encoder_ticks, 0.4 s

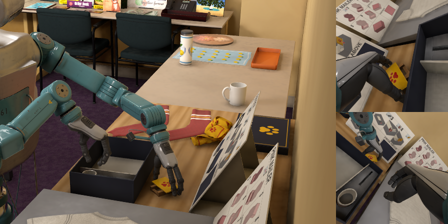R joints 80 25 -71 119 41 -97 71, 491 -44 158, 0 0 -100, 99 17 0, 24, tips 15 28 124, 21 66 125, 4 66 125. L joints 64 25 -57 73 50 -57 8, 643 132 22, 0 0 -100, -86 51 0, 96, tips 15 11 123, 22 -105 124, 4 -105 125. Torso joints 241. Base. Camera 1230 -1196 865, -37 85 -38, 91 41 2
2958,2337,1238,3399,2517,949,2854,24,15,28,124,21,66,125,4,66,125,2781,2333,1405,2877,2617,1397,2134,96,15,11,123,22,-105,124,4,-105,125,241,0,0,2048

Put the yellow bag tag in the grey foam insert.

2957,2337,1238,3399,2517,949,2854,23,15,27,125,21,66,125,4,66,125,2782,2333,1405,2878,2617,1396,2135,79,15,-3,124,22,-91,125,4,-95,125,241,0,0,2048
